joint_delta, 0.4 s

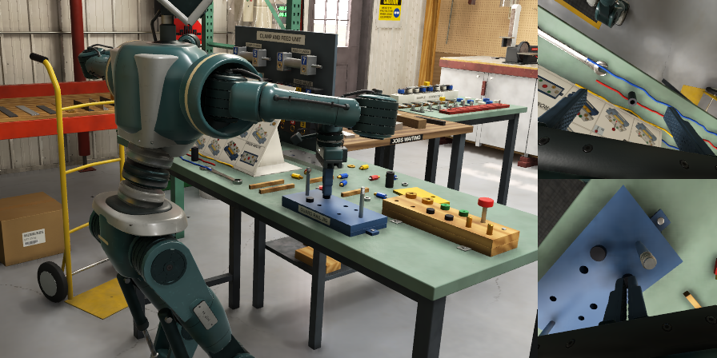R joints 85 54 -96 122 -98 83 -81, 375 -197 50, 1 0 -100, 50 87 0, 5. L joints 103 94 -87 134 -79 102 -120, 278 362 174, 0 0 -100, -32 95 0, 110. Torso joints 420. Base. Camera -627 -1303 506, 57 77 -28, 81 -59 3

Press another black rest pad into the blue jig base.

R482494489487483484496503 L500493501495502502502500 T498 B500500500
